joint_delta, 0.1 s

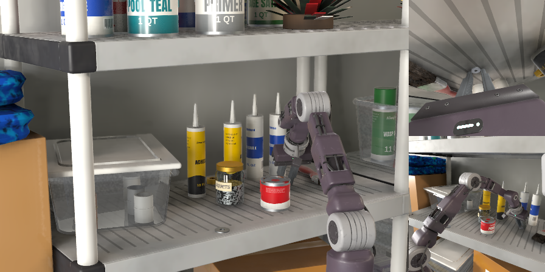R joints 4 41 -3 75 4 30 -3, 719 -104 16, 58 -5 -82, 9 100 0, 24. Camera -1155 697 563, 94 -27 -20, -28 -96 -1

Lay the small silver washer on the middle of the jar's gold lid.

R502505503499502499499476
